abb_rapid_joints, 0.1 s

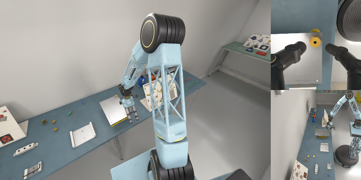R joints 17 30 19 126 159 -27 16, 572 -3 150, -1 0 -100, -100 -6 1, 38, tips 0 -32 176, 30 123 158, 0 30 178, -30 124 157. Torso joints 631. Base. Camera 16 170 928, 68 -30 -68, -40 -92 0
MoveAbsJ [16.5,30.4,19.0,125.8,158.5,-27.5,15.9], vmax, fine, tool0;
g_MoveTo 38.0;
Set_thumb [0.0,-31.7,176.1];
Set_index [30.3,123.3,158.4];
Set_middle [0.0,29.6,178.5];
Set_ring [-30.3,124.0,157.5];
Set_torso [630.7];
Set_base [0.0,0.0,0.0];

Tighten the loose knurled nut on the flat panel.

MoveAbsJ [23.6,27.5,27.3,125.5,156.8,-32.6,17.5], vmax, fine, tool0;
Set_thumb [0.0,-32.3,176.1];
Set_index [30.3,124.8,156.8];
Set_middle [0.0,29.4,178.5];
Set_ring [-30.3,124.3,157.2];
